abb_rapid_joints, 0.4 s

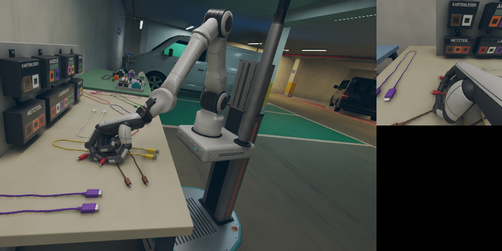R joints -25 13 132 63 -22 12, 606 221 848, 29 45 -84, 84 -54 0, 0, tips 24 53 153, 27 80 157, 9 62 90, -14 59 81, -31 59 73. Torso joints 448. Base. Camera 690 812 1210, -50 -81 -31, -86 47 18
MoveAbsJ [-24.9,13.4,132.0,63.2,-22.5,11.7], vmax, fine, tool0;
g_MoveTo 0.0;
Set_thumb [24.0,52.7,153.2];
Set_index [26.5,79.7,156.7];
Set_middle [9.0,62.4,90.0];
Set_ring [-14.4,59.1,80.6];
Set_little [-31.0,59.2,73.0];
Set_torso [447.9];
Set_base [0.0,0.0,0.0];

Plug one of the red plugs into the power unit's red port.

MoveAbsJ [-24.9,13.4,131.9,63.3,-22.5,11.7], vmax, fine, tool0;
g_MoveTo 8.6;
Set_thumb [24.5,43.8,154.7];
Set_index [24.8,89.6,156.9];
Set_middle [9.0,61.6,102.3];
Set_ring [-14.1,56.8,92.0];
Set_little [-30.0,56.0,83.2];
Set_base [-0.1,-0.1,0.0];
